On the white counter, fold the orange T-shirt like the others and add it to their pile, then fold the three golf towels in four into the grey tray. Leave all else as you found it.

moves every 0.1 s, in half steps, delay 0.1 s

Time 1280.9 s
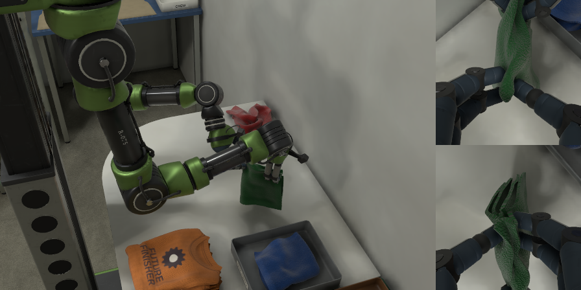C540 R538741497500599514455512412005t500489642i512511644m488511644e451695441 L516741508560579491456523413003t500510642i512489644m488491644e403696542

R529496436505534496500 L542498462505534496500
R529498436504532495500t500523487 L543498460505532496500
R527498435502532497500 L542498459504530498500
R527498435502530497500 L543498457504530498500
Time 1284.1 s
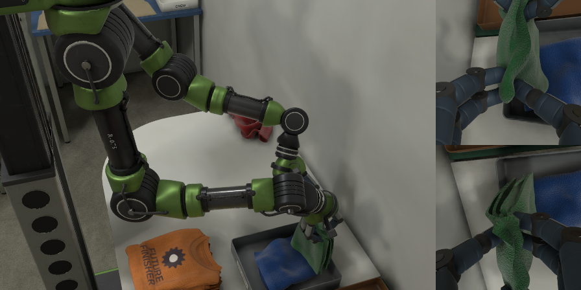C540 R562741443521597512407524471004t500490642i512510644m488511644e447695435 L555740466545577454411535471002t500510642i512489644m488492643e465673523

hold
R500498503 L499498504
R505500506 L504500508
R510504510 L510504513
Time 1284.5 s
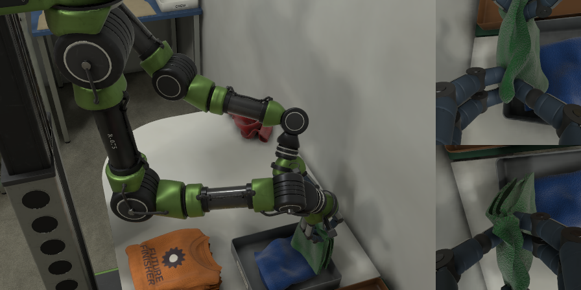C540 R563741444521597512407524471004t500490642i512510644m488511644e447695435 L555740467545577454411535471002t500510642i512489644m488492643e465673523

R515508514 L515508517
R516512515 L515512517
R513518513 L513516515
R505524509 L504522511
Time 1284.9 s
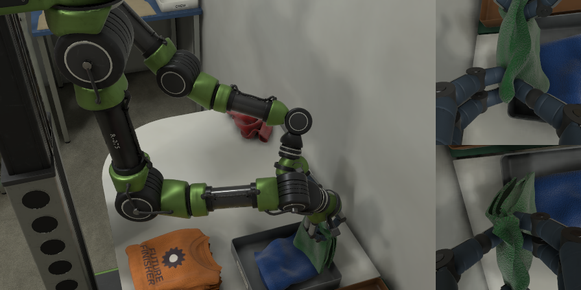C540 R565742445521597512407524471004t500490642i512510644m488511644e450695435 L558742469545577454411535471002t500510642i512489644m488492643e468671523

R498528503500500497500 L496526505500500497500
R488530499501500496500 L484532501501500496500
R479532494 L480532497
R473530492502502494500 L472532494501500496500
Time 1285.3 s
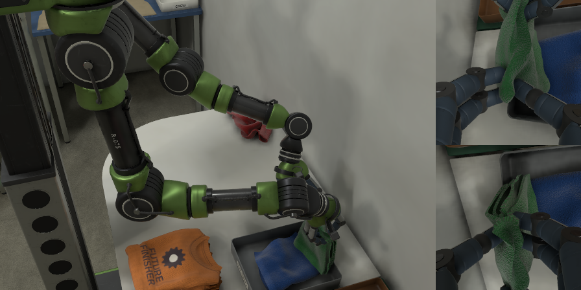C540 R565747446522597513408525471004t500490642i512510644m488511644e450695436 L558747469546576454411536471002t500510642i512489644m488492643e470669523

R469530491 L468528493501500496500
R467526490502502494500 L465526493502500494500
R465524490 L463522492
R463522489502500494500 L462522491502502494500
